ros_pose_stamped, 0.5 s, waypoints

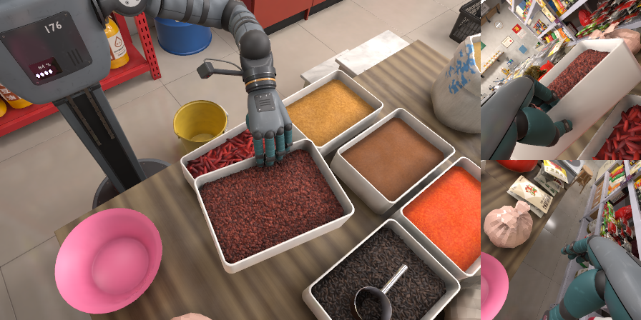R 491 -224 313, 0 0 -100, 100 0 0, 96, tips 15 -12 123, 21 106 124, 4 106 125, -13 107 122, -28 104 102. L 498 237 164, 37 -14 -92, -81 44 -40, 0, tips 18 -40 124, 22 -55 125, 5 -51 124, -12 -48 121, -26 -51 109. Camera 729 0 695, -41 32 -85, 59 81 2
right_pose: {position: {x: 0.4915, y: -0.2241, z: 0.3127}, orientation: {x: -0.707, y: -0.707, z: 0.001, w: 0.000}}
right_gripper: {position: 0.0960}
right_thumb: {thumb_x: 0.0149, thumb_y: -0.0120, thumb_z: 0.1231}
right_index: {index_x: 0.0211, index_y: 0.1056, index_z: 0.1242}
right_middle: {middle_x: 0.0039, middle_y: 0.1063, middle_z: 0.1253}
right_ring: {ring_x: -0.0126, ring_y: 0.1067, ring_z: 0.1216}
right_little: {little_x: -0.0282, little_y: 0.1043, little_z: 0.1022}
left_pose: {position: {x: 0.4984, y: 0.2370, z: 0.1638}, orientation: {x: -0.506, y: 0.838, z: -0.159, w: 0.127}}
left_gripper: {position: 0.0000}
left_thumb: {thumb_x: 0.0177, thumb_y: -0.0404, thumb_z: 0.1241}
left_index: {index_x: 0.0216, index_y: -0.0552, index_z: 0.1251}
left_middle: {middle_x: 0.0049, middle_y: -0.0514, middle_z: 0.1245}
left_ring: {ring_x: -0.0125, ring_y: -0.0485, ring_z: 0.1211}
left_little: {little_x: -0.0257, little_y: -0.0507, little_z: 0.1087}

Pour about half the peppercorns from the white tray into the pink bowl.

right_pose: {position: {x: 0.4919, y: -0.2243, z: 0.3125}, orientation: {x: -0.707, y: -0.707, z: 0.001, w: 0.000}}
left_pose: {position: {x: 0.4700, y: 0.1822, z: 0.2141}, orientation: {x: -0.402, y: 0.904, z: -0.065, w: 0.130}}
left_thumb: {thumb_x: 0.0156, thumb_y: -0.0804, thumb_z: 0.1001}
left_index: {index_x: 0.0188, index_y: -0.0296, index_z: 0.1115}
left_middle: {middle_x: 0.0048, middle_y: -0.0422, middle_z: 0.1197}
left_ring: {ring_x: -0.0110, ring_y: -0.0424, ring_z: 0.1182}
left_little: {little_x: -0.0247, little_y: -0.0494, little_z: 0.1078}
